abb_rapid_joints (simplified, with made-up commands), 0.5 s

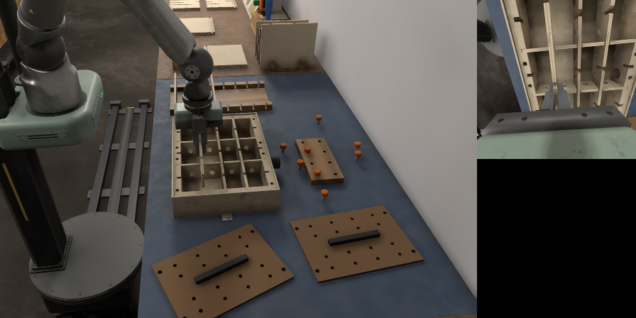R joints 51 31 23 114 -19 38 -105, 429 -250 852, 0 0 -100, 100 -2 0, 5. Torso joints 482. Base. Camera 397 -1096 1458, 12 79 -60, 99 -14 1
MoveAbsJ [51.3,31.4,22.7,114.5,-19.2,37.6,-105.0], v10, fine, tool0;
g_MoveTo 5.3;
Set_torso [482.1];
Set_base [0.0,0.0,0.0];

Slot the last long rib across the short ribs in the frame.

MoveAbsJ [50.1,33.6,21.4,115.0,-20.6,35.0,-103.6], v40, fine, tool0;
g_MoveTo 0.3;
Set_base [0.0,0.1,0.0];
